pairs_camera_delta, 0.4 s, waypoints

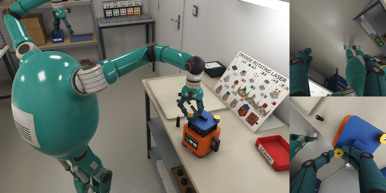R 198 78 935, 3 84 55, 91 21 -37, 16, tips 0 -17 145, 12 17 147, -12 16 146. L -497 -394 1315, 3 83 55, 82 29 -49, 126, tips 0 75 145, 12 -74 147, -12 -74 147. Base. Camera 772, -3 -83 -55

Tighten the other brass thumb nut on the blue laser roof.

R: position x=+1 y=+0 z=+0 rotation rx=+0.7 ry=+19.1 rz=+12.3 grip=+2 thumb thumb_x=+0 thumb_y=-2 thumb_z=+0 index index_x=+0 index_y=+2 index_z=+0 middle middle_x=+0 middle_y=+2 middle_z=+0 | L: position x=+0 y=+0 z=-1 | base forward=+0 left=+0 turn_left=+0.0
